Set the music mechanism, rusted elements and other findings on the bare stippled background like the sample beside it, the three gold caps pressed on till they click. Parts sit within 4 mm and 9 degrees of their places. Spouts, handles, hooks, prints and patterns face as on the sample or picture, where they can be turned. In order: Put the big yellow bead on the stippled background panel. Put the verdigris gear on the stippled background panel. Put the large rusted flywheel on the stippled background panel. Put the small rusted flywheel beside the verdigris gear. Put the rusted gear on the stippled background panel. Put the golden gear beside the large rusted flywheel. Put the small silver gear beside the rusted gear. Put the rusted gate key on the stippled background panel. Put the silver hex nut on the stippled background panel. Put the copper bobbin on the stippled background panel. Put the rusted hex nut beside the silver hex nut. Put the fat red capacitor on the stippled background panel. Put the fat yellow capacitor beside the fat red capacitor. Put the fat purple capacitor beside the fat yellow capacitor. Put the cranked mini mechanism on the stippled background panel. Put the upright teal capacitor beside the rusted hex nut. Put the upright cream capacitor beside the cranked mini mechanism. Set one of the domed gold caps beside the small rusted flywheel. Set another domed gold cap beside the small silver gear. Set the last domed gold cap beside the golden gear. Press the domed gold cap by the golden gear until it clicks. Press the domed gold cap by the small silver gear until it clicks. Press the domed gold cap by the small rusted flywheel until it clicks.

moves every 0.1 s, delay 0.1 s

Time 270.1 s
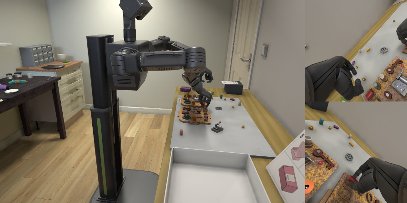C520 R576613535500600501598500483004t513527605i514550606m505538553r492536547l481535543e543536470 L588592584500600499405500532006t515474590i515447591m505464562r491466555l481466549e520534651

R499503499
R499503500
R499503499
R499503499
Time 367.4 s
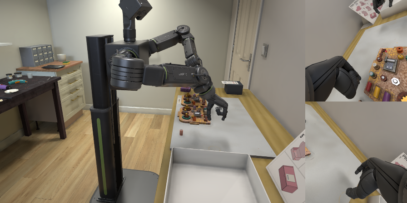C520 R566592446500600501600500502027t513512605i513567605m506536563r492534555l482532550e481535404 L574596533500600500422500563000t518463567i515460604m505464563r492466555l482468550e550517614

Lt500500507i499492502m500500503r500500501
Lt498507525i499476504m499498517r500501511l500501505
Lt496527535i500463502m498481535r499494531l500499522
Lt496543528i504459498m498454537r498463544l497479539
Lt497538512i504472496m499455523r498448534l493451532
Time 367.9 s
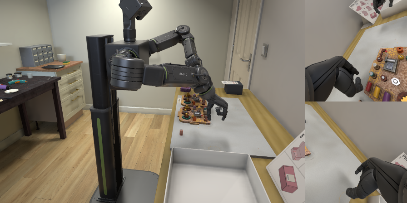C520 R566592446500600501600500502027t513512605i513567605m506536563r492534555l482532550e481535404 L574596532500600500422500563037t514486603i515428608m503445598r490459589l481466574e550517614

Lt498524500i503483496m500466507r499456514l494450514
Lt499510498m500484500r500477501l499469498
Lr500489498l501488495
Ll501493496
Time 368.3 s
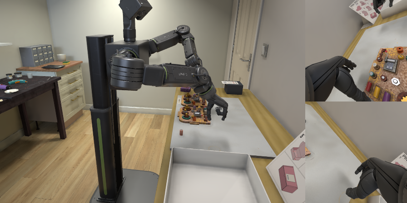C520 R566592446500600501600500502027t513512605i513567605m506536563r492534555l482532550e481535404 L574596532500600500422500563081t512510603i517413605m503411605r489413603l476417588e550517614

hold
Ll500498499
hold
hold
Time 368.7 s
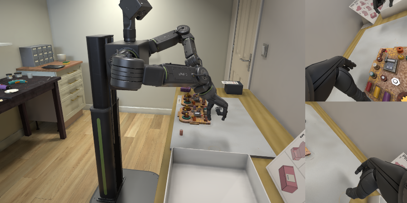C520 R566592446500600501600500502027t513512605i513567605m506536563r492534555l482532550e481535404 L574596532500600500422500563081t512510603i517413605m503410605r489410602l476413586e550517614

Ll500499500
hold
hold
hold
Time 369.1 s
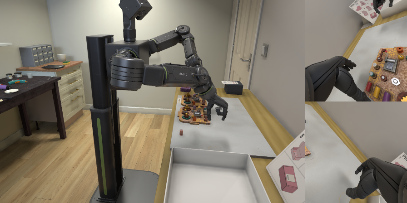C520 R566592446500600501600500502027t513512605i513567605m506536563r492534555l482532550e481535404 L574596532500600500422500563081t512510603i517413605m503410605r489410602l476413586e550517614

hold
hold
hold
hold
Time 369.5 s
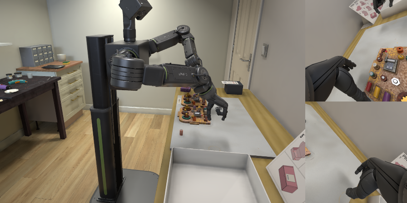C520 R566592446500600501600500502027t513512605i513567605m506536563r492534555l482532550e481535404 L574596532500600500422500563081t512510603i517413605m503410605r489410602l476413586e550517614

done
